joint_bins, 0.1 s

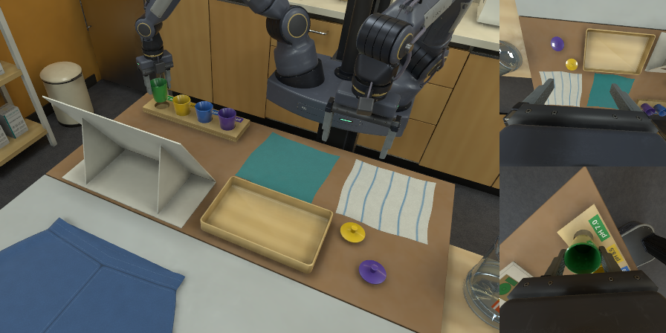R joints 37 32 -35 97 15 39 44, 257 -588 100, 0 1 -100, -87 49 0, 61. L joints -22 35 -9 73 -14 77 18, 531 129 329, 0 0 -100, 0 -100 0, 110. Torso joints 586. Base. Camera 1170 180 822, -66 -30 -69, -43 90 3

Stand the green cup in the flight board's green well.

128 128 128 128 128 128 128 132 128 128 128 128 128 128 128 255 128 128 128 128
